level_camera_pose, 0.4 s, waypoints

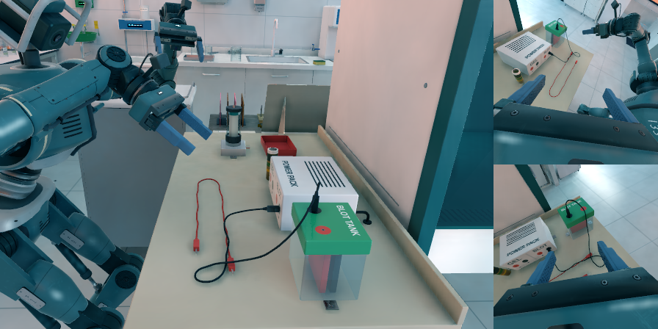R -87 237 667, 78 60 -21, -26 0 -97, 79. L -187 136 1112, 24 52 -82, -94 -10 -33, 110. Base. Camera 1344, 1 39 92, 100 -4 0
R478559417578560479474500403079 L453534528524552418406490467110 B500500500

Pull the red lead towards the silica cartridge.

R478559417577560480474501403079 B505443479
